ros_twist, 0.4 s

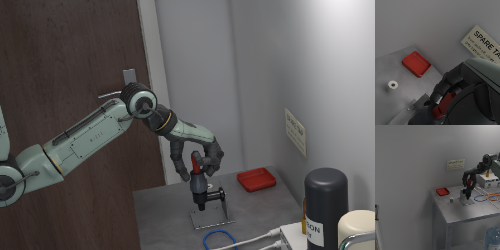R 482 172 140, 0 1 -100, 94 35 1, 39, tips 20 27 149, 31 85 150, 8 86 149, -14 49 79. Camera 467 -1144 821, 1 92 -39, 99 -6 -12

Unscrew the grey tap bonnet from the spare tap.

twist: {linear: {x: 0.001, y: 0.001, z: -0.001}, angular: {x: 0.00, y: 0.01, z: -1.13}}
gripper: {position: 0.039}
thumb: {thumb_x: 0.000, thumb_y: 0.000, thumb_z: 0.000}
index: {index_x: 0.000, index_y: 0.000, index_z: 0.000}
middle: {middle_x: 0.000, middle_y: 0.000, middle_z: 0.000}
ring: {ring_x: 0.000, ring_y: 0.000, ring_z: 0.000}
